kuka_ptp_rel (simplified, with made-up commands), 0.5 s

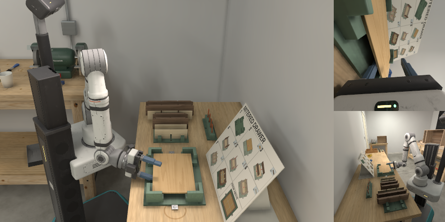R joints 111 30 144 123 78 -88, 79 -468 897, 57 -80 -16, 14 -10 99, 66. Torso joints 400. Camera -509 -1266 1717, 55 68 -48, 78 -62 1

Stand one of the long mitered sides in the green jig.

PTP_REL {A1 4.34, A2 -3.27, A3 1.11, A4 -5.42, A5 -2.49, A6 1.29}
